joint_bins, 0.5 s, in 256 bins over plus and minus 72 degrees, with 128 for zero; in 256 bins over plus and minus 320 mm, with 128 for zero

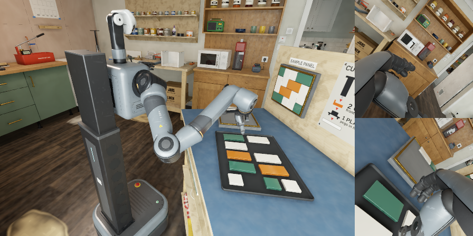R joints -35 45 54 127 84 -79 -44, 342 -539 91, 19 -19 -96, 84 54 6, 58, tips 17 10 124, 27 84 125, 6 84 125, -13 41 66. L joints -18 36 32 135 -118 40 -107, 492 277 251, 67 -73 -15, -74 -67 -7, 96, tips 17 13 122, 29 -106 123, 6 -107 125, -18 -107 121. Torso joints 622. Base. Camera -432 -787 509, 68 58 -45, 66 -75 2

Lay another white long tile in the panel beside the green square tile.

126 129 127 114 141 116 126 155 128 128 128 128 128 128 128 128 128 128 128 128 128 128 128 128 128 128 128 255 128 128 128 128 128 128 128 128 128 128 128 128 128 128 128 128
